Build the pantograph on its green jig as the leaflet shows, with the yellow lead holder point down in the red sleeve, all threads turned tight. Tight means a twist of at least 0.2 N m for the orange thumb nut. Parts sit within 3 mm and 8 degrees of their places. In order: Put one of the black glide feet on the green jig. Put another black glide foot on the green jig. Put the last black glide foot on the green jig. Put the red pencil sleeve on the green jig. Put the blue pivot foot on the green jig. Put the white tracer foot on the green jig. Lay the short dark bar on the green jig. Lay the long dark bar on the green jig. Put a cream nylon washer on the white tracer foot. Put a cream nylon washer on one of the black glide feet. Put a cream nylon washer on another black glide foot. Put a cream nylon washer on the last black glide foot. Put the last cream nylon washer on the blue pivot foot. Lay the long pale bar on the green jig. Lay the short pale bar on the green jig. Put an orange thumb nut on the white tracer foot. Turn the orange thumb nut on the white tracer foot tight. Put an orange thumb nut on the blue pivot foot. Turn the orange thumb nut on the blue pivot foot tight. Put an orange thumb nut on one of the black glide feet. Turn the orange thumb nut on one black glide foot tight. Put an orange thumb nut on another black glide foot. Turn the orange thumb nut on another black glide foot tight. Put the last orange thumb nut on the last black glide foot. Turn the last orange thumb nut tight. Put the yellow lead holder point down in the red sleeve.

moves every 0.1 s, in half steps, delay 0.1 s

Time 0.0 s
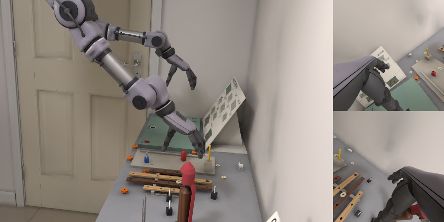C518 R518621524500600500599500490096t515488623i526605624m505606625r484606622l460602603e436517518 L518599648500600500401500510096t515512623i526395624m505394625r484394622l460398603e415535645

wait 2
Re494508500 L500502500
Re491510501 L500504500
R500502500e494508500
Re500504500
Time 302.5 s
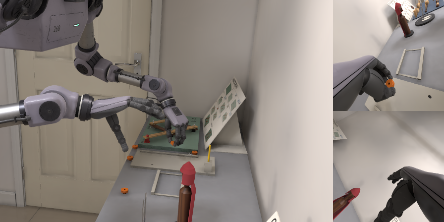C518 R492585474571571495567436537096t515488623i526605624m505606625r484606622l460602603e364571432 L514643599501600498432502573019t515470624i522436625m505436625r488457555l472460551e422574628

B523567580
B523565577
B522562574
B520556567
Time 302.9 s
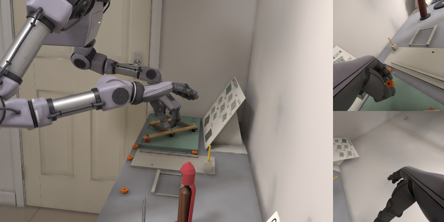C518 R515585520570571512557436551096t515488623i526605624m505606625r484606622l460602603e400571450 L508643648501600499417502556019t515470624i522436625m505436625r488457555l472460551e411574654

B518552562
B516545554
B514537545
B511528535
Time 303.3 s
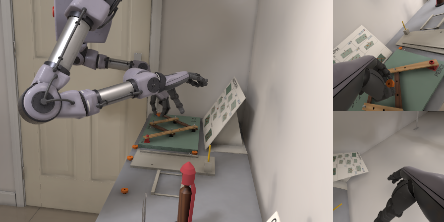C518 R524585558567571523547436560096t515488623i526605624m505606625r484606622l460602603e424571470 L495643682502600499409502540019t515470624i522436625m505436625r488457555l472460551e399574672

B508519523
B504510511
hold
hold
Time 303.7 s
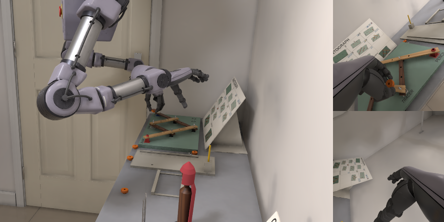C518 R526585571565571527544436563096t515488623i526605624m505606625r484606622l460602603e433571479 L490643693502600499406502535019t515470624i522436625m505436625r488457555l472460551e393574679

hold
hold
hold
hold
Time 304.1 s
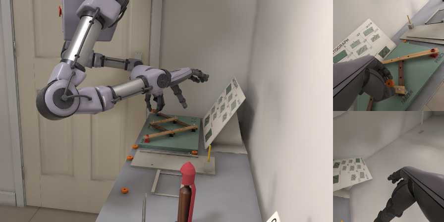C518 R526585570565571527544436563096t515488623i526605624m505606625r484606622l460602603e433571479 L490643692502600499406502535019t515470624i522436625m505436625r488457555l472460551e393574679

L504518502
L507534503499502502500
L506528500
L504510500500500500500
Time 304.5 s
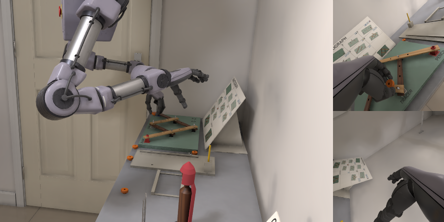C518 R526585570565571527544436563096t515488623i526605624m505606625r484606622l460602603e433571479 L491647692501600499407501536019t515470624i522436625m505436625r488457555l472460551e395577677

hold
hold
hold
hold
hold
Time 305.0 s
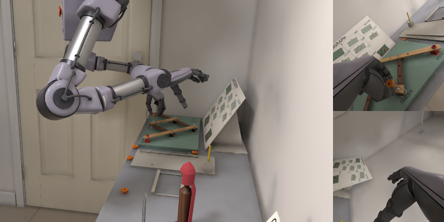C518 R526585570565571527544436563096t515488623i526605624m505606625r484606622l460602603e433571479 L491648692501600499407502536019t515470624i522436625m505436625r488457555l472460551e396577676

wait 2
L493508497
L489518495501500503500
L490522494
L495516496502500501500
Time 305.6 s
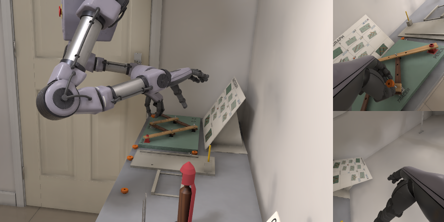C518 R526585570565571527544436563096t515488623i526605624m505606625r484606622l460602603e433571479 L490650692500600499407500536019t515470624i522436625m505436625r488457555l472460551e396578675

L498510499t500490497
L500506500
L504504502
L504506502
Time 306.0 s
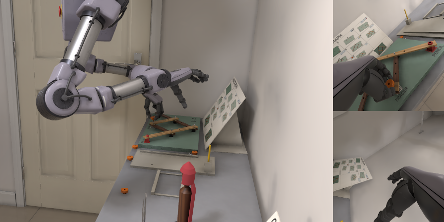C518 R526585570565571527544436563096t515488623i526605624m505606625r484606622l460602603e433571479 L489652691500600500407500536019t515470624i522436625m505436625r488457555l472460551e396579673

L502506501
L500506500
L498508499
L500510500
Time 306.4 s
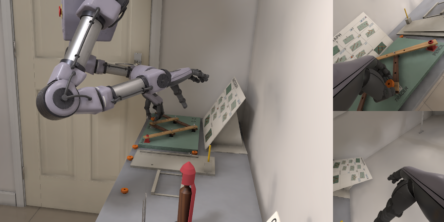C518 R526585570565571527544436563096t515488623i526605624m505606625r484606622l460602603e433571479 L490654692500600500407500536019t515470624i522436625m505436625r488457555l472460551e397580673

hold
hold
L500500500
hold
L500500500500508500500
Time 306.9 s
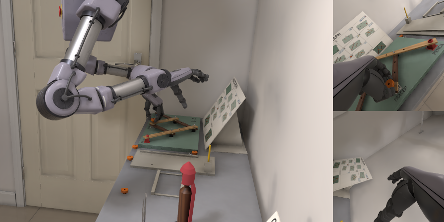C518 R526585570565571527544436563096t515488623i526605624m505606625r484606622l460602603e433571479 L490655692500600500407500536019t515470624i522436625m505436625r488457555l472460551e398580672

L500502500500542500500
L499502502500580500500
L500502504500600500500
L498502504499606502500
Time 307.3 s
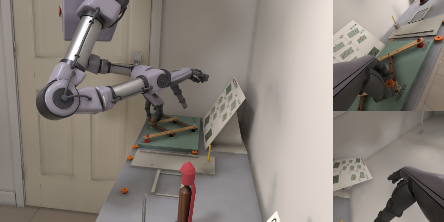C518 R526585570565571527544436563096t515488623i526605624m505606625r484606622l460602603e433571479 L490655692500600500421500561019t515470624i522436625m505436625r488457555l472460551e403580677

L499502502499606502500
L499502502499606502500
L501502503499608502500
L502500501499598502500
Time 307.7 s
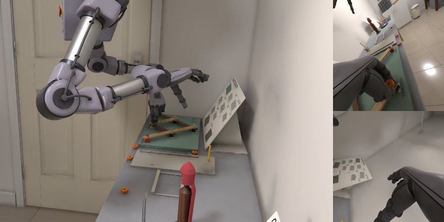C518 R526585570565571527544436563096t515488623i526605624m505606625r484606622l460602603e433571479 L490655692501600500486500599019t515470624i522436625m505436625r488457555l472460551e424583677

L500500500501562503500t501491498m500506497
L500500500501524503500
hold
hold
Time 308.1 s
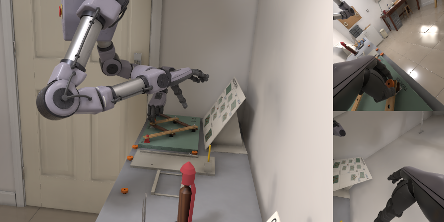C518 R526585570565571527544436563096t515488623i526605624m505606625r484606622l460602603e433571479 L490655692501600500532500595019t515470624i522436625m505436625r488457555l472460551e438584672

L503498499t500493499i500504499m500504499
L503496499502492501500t500497500i500501500m500501500
L501498498502458501500t500500499i500499500m500499500
L498500499502420501500t500500499
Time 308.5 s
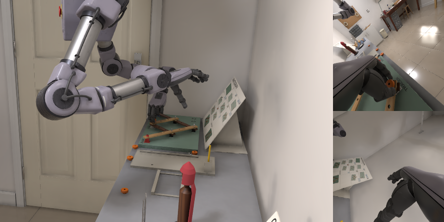C518 R526585570565571527544436563096t515488623i526605624m505606625r484606622l460602603e433571479 L490655692500600500530500595020t515471625i522436625m505436625r488457555l472460551e438584672

L495500502500398500500t500501500i500499500
L497498501498394499500i500499500m500499500
L498498499499394497500t500502500i500498500m500498500
L499500497501394498500i500498500
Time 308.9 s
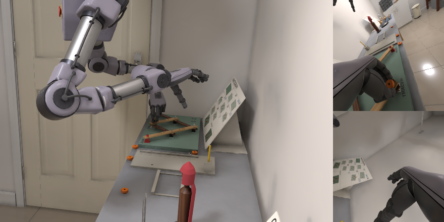C518 R526585570565571527544436563096t515488623i526605624m505606625r484606622l460602603e434571479 L490655692499600501466499594023t515473624i522435625m505434625r488457555l472460551e419582678

L497502497501394498500
L499502497502392496500m500500499
L499500497502396496500i500499500m500501500r500501503l500501502
L499498497502394496500m500500501r500502504l500501503
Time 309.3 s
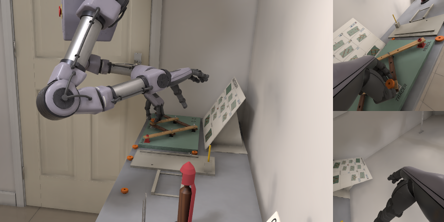C518 R526585570565571527544436563096t515488623i526605624m505606625r484606622l460602603e434571479 L490655692498600500410498544027t515474624i522433625m505433625r488457555l472460551e400580674

L501500498503396497500m500500501
L502500496503394499500
L502500496503396499500r500500501l500500501
L503500499504394500500r500500501l500501501
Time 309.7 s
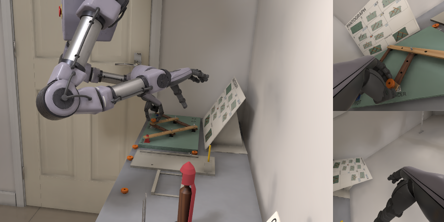C518 R526585570565571527544436563096t515488623i526605624m505606625r484606622l460602603e433571479 L490655692499600499405499470027t515474624i522432625m505433625r488459559l473461554e395585654

L503500499504396500500r500500501
L503500499504394502500r500500501l500500501
L503500499502392501500m500499500r500501503l500500502
L503500499504392502500l500500503
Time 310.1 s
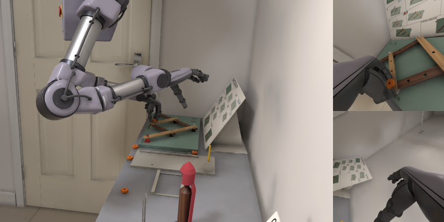C518 R526585570565571527544436563096t515488623i526605624m505606625r484606622l460602603e433571479 L490655691500600499451499413027t515474624i522432625m505433625r488459560l473462555e405590637

L502500501504394502500
L502500501504394502500r500500501
L502498501502392501500r500500501
L502498501501392503500r500500501
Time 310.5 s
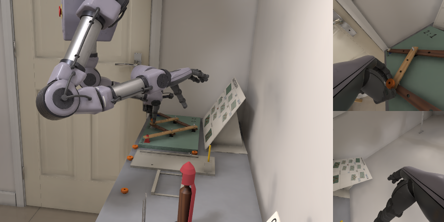C518 R526585570565571527544436563096t515488623i526605624m505606625r484606622l460602603e433571479 L490655691501600500526500403027t515474624i522432625m505432625r489460563l473462557e424592633

L501498503499392502500r500500502l500500501
L501498503499402502500
L499498502500438504500
L498498499500476504500
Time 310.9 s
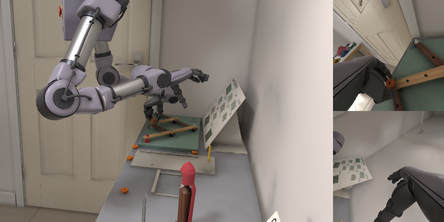C518 R526585570565571527543436563096t515488623i526605624m505606625r484606622l460602603e433571479 L491655692501600501585499448027t515474624i522432625m505432625r489460565l473462558e441591640

Lr500500501l500500501
hold
L501500503t500499500i500502500m500502500
L501500503498502499500t500496500i500505500m500505500
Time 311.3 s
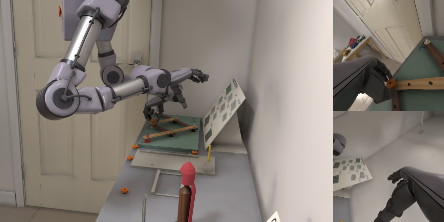C518 R526585570565571527544436563096t515488623i526605624m505606625r484606622l460602603e433571479 L490655692500600501590501457027t515474624i522432625m505432625r489460566l473462559e444590642

L499500502
L499500502498502499500i500502499m500502499
L499500502498508499500t501484495i499508497m500507496r500500498l500500498
L500500500498542499500t503472489i499513495m500512494r500500497
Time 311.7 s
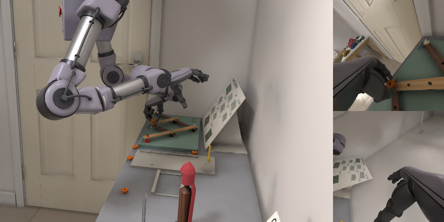C518 R526585570565571527544436563096t515488623i526605624m505606625r484606622l460602603e433571479 L491655692500600500590500456022t515472624i522435626m505436625r489460566l473462559e444590642

L499502497500580500500i499514496l500500497
L497502497500602500500i499515495m500512495r500500497
L497500497501606498500r500500497l500500498
L498500499501608498500t503477492i499514496m500512496l500500498
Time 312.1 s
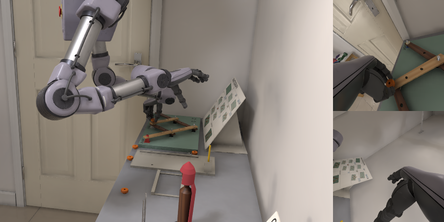C518 R526585570565571527544436563096t515488623i526605624m505606625r484606622l460602603e433571479 L491655692500600499560499420018t515469623i522435625m505436624r489460563l473462556e434592636

L498500499501608498500t502480493i499513496m500510496r500500497l500500498
L498500499501604498500t502482494i499512497m500509497l500499498
L498500499499606497500t501485495i499509497m500507497r500499497l500499498
L497500501499606497500t501487496i499508498m500506498l500499498
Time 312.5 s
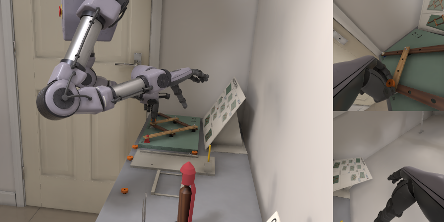C518 R526585570565571527544436563096t515488623i526605624m505606625r484606622l460602603e434571479 L490655692499600499486499401018t515469624i522436625m505437625r489460559l473462554e414592633

L497500501499608497500t501489497i499507498m500505498r500499498l500499498
L497500501499606497500r500499498l500499498
L497500501499606497500
L497500501499606497500r500499499
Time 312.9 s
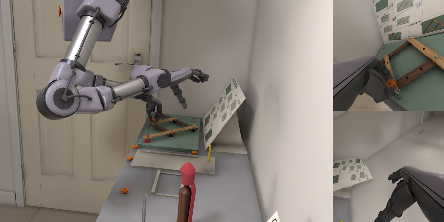C518 R526585570565571527544436563096t515488623i526605624m505606625r484606622l460602603e434571479 L490655692499600500422499438019t515470624i522436625m505437625r488458557l472460552e399588644

L497500501496604498500t500487496i499508498
L499500502496606498500r500499500
L498500504498606499500t501486496m500506498
L497500501498604499500
